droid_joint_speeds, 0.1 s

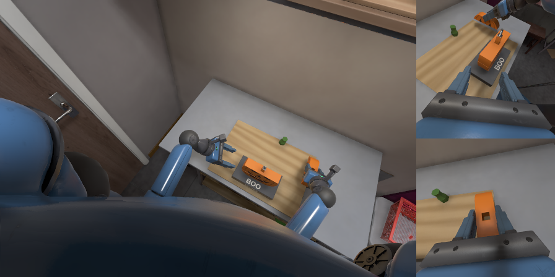R joints 33 -14 99 23 -40 149, 465 -395 88, 73 -17 -66, -22 -97 1, 42. L joints -10 -11 110 50 -81 109, 386 -11 169, 11 -79 -61, -99 -15 0, 64. Torso joints 753. Base. Camera 91 17 899, 44 12 -89, 26 -96 0

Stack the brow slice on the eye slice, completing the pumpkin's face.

[-0.02, -0.04, 0.16, 0.18, -0.21, -0.26, 0.66, 0.00, 0.00, 0.00, 0.00, 0.00, 0.00, 0.32, 0.001, 0.000, 0.000, 0.00]
